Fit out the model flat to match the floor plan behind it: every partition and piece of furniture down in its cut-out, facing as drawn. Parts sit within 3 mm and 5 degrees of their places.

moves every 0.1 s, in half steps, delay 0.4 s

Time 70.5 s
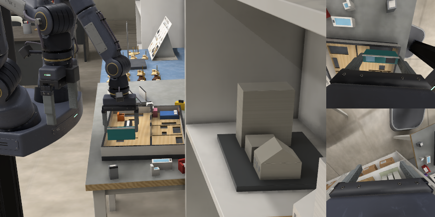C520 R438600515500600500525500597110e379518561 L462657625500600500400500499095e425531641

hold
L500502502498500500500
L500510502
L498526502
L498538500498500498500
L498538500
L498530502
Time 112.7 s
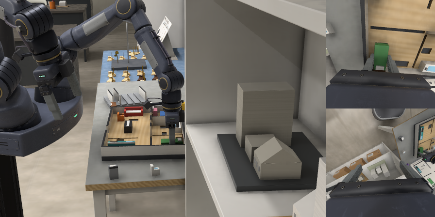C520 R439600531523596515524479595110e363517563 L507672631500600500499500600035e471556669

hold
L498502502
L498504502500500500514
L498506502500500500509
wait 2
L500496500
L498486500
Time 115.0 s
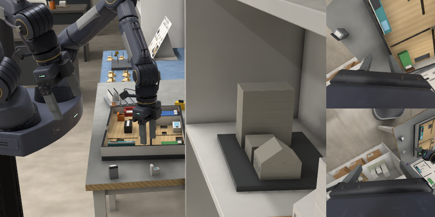C520 R439600531523596515524479595110e364517563 L481661609500600500562499579047e462547660

L441518453498544502500
L461524470500528500500
L477524484500516500500
L491518493
L500508502
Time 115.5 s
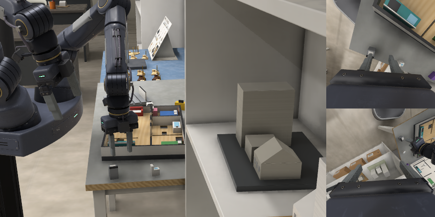C520 R439600531523596515524479595110e364517563 L461663591500600500594500535047e458552647

hold
hold
hold
L498502502
L498504502
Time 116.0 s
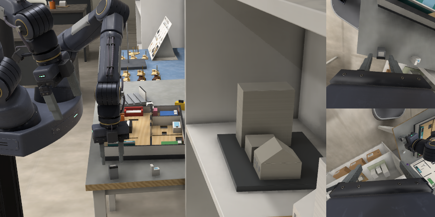C520 R439600531523596515524479595110e364517563 L457668588500600501597500526047e458555644

L499512504
L499520504498498498500
L501528504
L500532502
L500526502
L498516502500500500460
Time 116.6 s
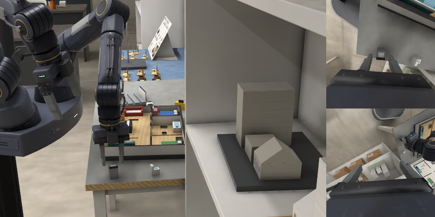C520 R439600531523596515524479595110e364517563 L457670588500600500597500526047e458556643

L498506502500500500460
L498500502500500500460
L500498502500500500461
hold
hold
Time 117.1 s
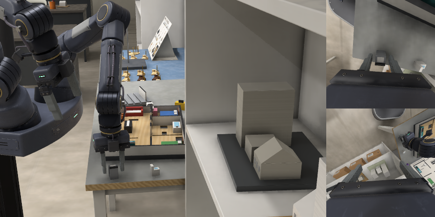C520 R439600531523596515524479595110e364517563 L458677588500600500596500527046e459560640

L498496500
L498488502
L501476504498498500500
L506460513498490500500e502474526
L516448526500478500500e502464536
L530446544500460500500e502456546
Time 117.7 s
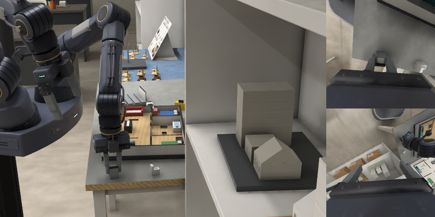C520 R439600531523596515524479595110e364517563 L458677588500600500596500527027e459560641

L542452558500444500500e501456553
L550458567500436500500e501458555
L552462568500434500500e499462553
L550462569500434500500
L553462572500432500500
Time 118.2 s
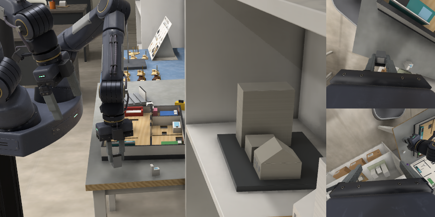C520 R439600531524596515524479595110e363517563 L461666593500600499591500541027e459552648

L552462570500434502500
L552462570500432502500
L550462569502434500500
L553462572502432500500
L551466573500432500500
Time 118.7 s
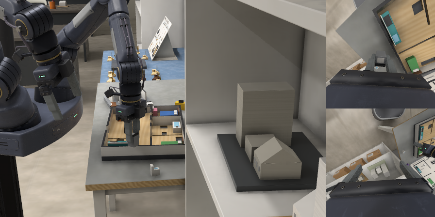C520 R439600531523596515524479595110e364517563 L476655612501600499546501589027e457539665

L545472574500432500500
L533482576500434500500
L526494581500434500500
L516506586500432500500
L512512587500432500500
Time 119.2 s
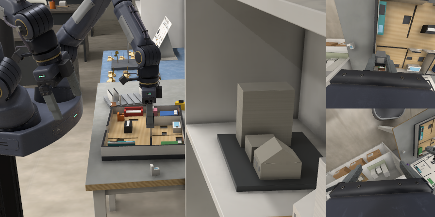C520 R439600531523596515524479595110e364517563 L490646630500600500486500599027e454533676

L509512588500432500500e495494529
L509514590502432500500e497496529
L510514587500432500500
L510514585500434500500
L508514584500434498500
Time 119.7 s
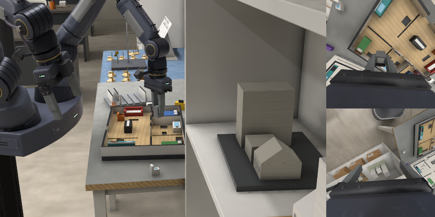C520 R439600531523596515524479595110e364517563 L496646651500600499432500573027e452530684

L507516580500438500500
L507524566500450500500
L505530544502468500500
L502528524502482500500
L500520510
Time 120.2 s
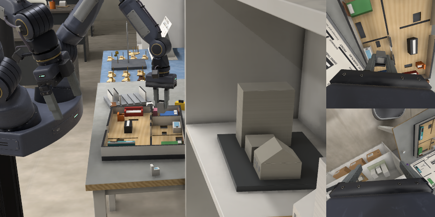C520 R439600531523596515524479595110e363517563 L498650672500600499403500526027e452530689

hold
L498502500
hold
hold
L498504498
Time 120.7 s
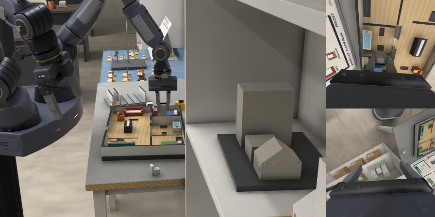C520 R439600531523596515524479595110e363517563 L499657682500600500400500498027e456534690

L498514498
L500534498
L500550498
L500548498498500498500
L500536500
L498524500
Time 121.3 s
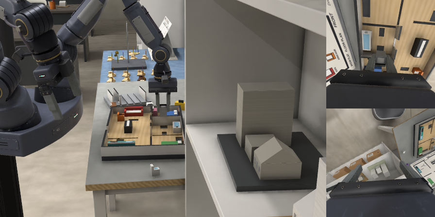C520 R439600531523596515524479595110e363517563 L499659682500600500400500498027e457535689

L498516500
L498512500
L498510502
L498508500
hold
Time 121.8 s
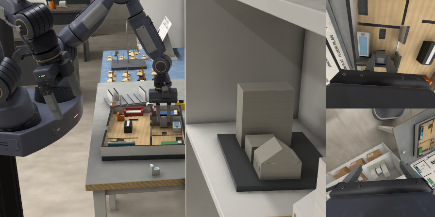C520 R439600531523596515524479595110e363517563 L499670681501600499400501499027e464542688

hold
L498500500500500500500
hold
hold
L498502500
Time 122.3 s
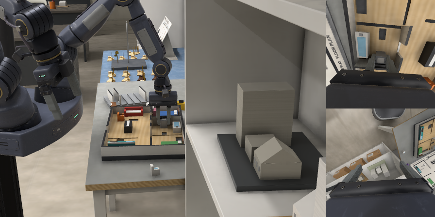C520 R439600531523596515524479595110e363517563 L499672681501600499400500498027e465543688

L498504500500500500514
L498504500500500500511
hold
hold
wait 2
L498492500
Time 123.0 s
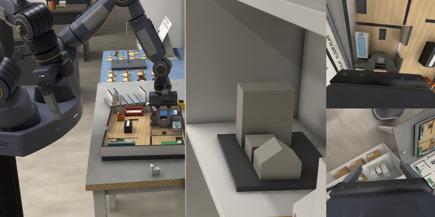C520 R439600531523596515524479595110e364517563 L499672681500600500400500498038e465543687

L498480502
L498462502
L497444505500502500500
L486438512500508500500
L470448529500520500500
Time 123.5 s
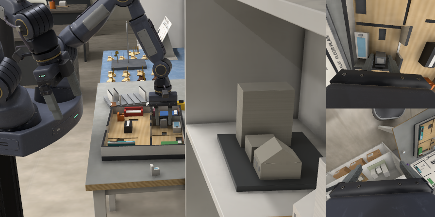C520 R439600531523596515524479595110e363517563 L499671681500600500400500498038e464542688

L453466548500534500540
L438486567500544500500
L426498577500552500500
L420504582500556500500
L420504582500558500500
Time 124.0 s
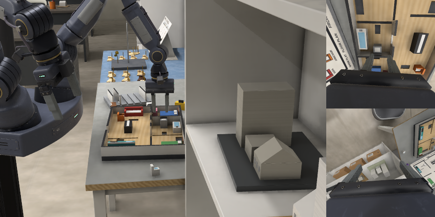C520 R439600531523596515524479595110e363517563 L495659685501600500400501508038e456534691

L420504582500558500500
L419504584500558500500
L418506582502558500500
L418506582502558500500
L420506582502558502500
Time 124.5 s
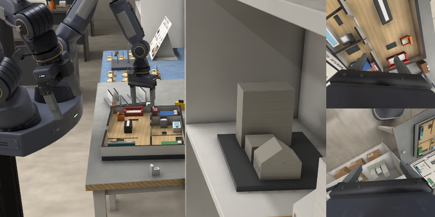C520 R439600531523596515524479595110e364517563 L476658705501600499416501554078e446529708

L424506580500556502500
L424508580500556500500
L434514568500546500500
L452522551502534500500
L469526532502522500500
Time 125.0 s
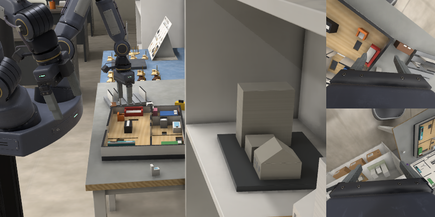C520 R439600531523596515524479595110e364517563 L454660729500600499458501591078e430527726

L486522514
L494514503500502502500
L498504500
L498500500500500500500
hold
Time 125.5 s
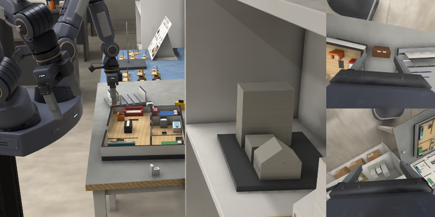C520 R439600531523596515524479595110e364517563 L443666740501600500485501599078e426531734

hold
L500502500
L500506500
L500518500500502500500
L500526500
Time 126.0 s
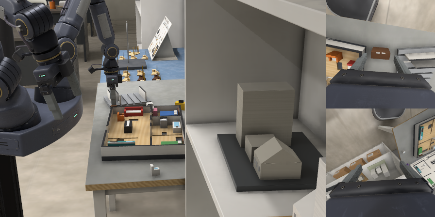C520 R439600531523596515524479595110e364517563 L443667740500600500485500599078e427532735

L500526500
L500518500502500500460
L498510500502500500460
L498502500500500500460
L498498500
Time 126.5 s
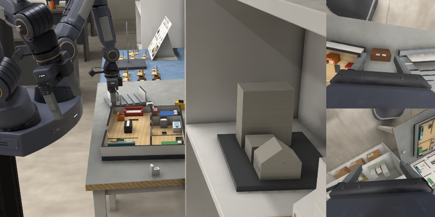C520 R439600531523596515524479595110e364517563 L444671740500600499486501599078e431535737

hold
L500500500500500500460
L498500500500500500490
L498500500500500500490
L498498500500500500490
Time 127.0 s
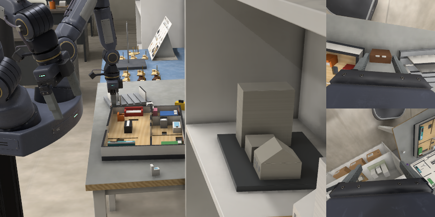C520 R439600531523596515524479595110e364517563 L444673740500600500485500599059e433536737

L498488500
L498476500
L498454498
L500432498
L503420495500504500500
L509420490500508500500
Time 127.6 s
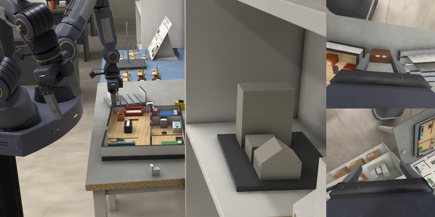C520 R439600531523596515524479595110e364517563 L443670740500600500485500599059e431535736

L525436480500520500500
L543456466500536500500
L563476451500550500500
L575490441500560500500e524510512
L582498434498566500500
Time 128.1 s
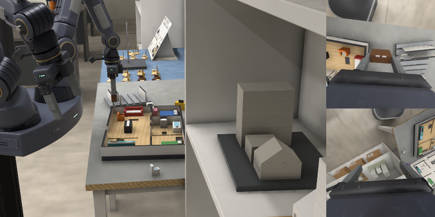C520 R439600531523596515524479595110e364517563 L446652738500600500493500600059e416522725

L582498434498566498500
L582496434500566498500
L580496434500566498500
L581496436500566500500
L583496436500566500500
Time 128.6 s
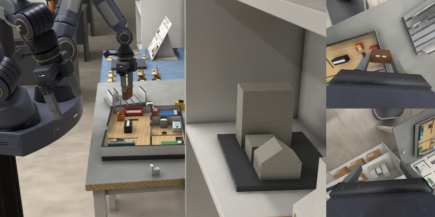C520 R439600531523596515524479595110e364517563 L465649723500600500544500590059e423525727

L582496434500566498500
L580498434500566498500
L577500439500562500500
L572502443500558500500
L557512454500548498500
